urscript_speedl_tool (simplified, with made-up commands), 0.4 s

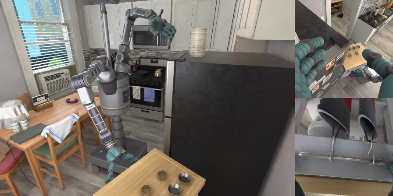R -164 999 865, 50 72 -49, 63 9 77, 202, tips 0 -149 209, 37 147 215, 0 147 215, -37 149 214. L 129 27 1327, 26 46 -85, -92 -16 -37, 107, tips 0 69 232, 37 -67 234, 0 -67 235, -37 -66 235. Camera 1769, 0 39 92, 100 1 0

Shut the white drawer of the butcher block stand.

right: speedl(in_tool([-0.018, -0.002, 0.020, 0.00, 0.00, 0.00]), a=5)
right: rq_move(0)
right: set_thumb([0.000, 0.000, 0.000])
right: set_index([0.000, 0.000, 0.000])
right: set_middle([0.000, 0.000, 0.000])
right: set_ring([0.000, 0.000, 0.000])
left: speedl(in_tool([0.000, 0.000, 0.000, 0.00, 0.00, 0.00]), a=5)
left: rq_move(119)
left: set_thumb([0.000, 0.000, 0.000])
left: set_index([0.000, 0.000, 0.000])
left: set_middle([0.000, 0.000, 0.000])
left: set_ring([0.000, 0.000, 0.000])
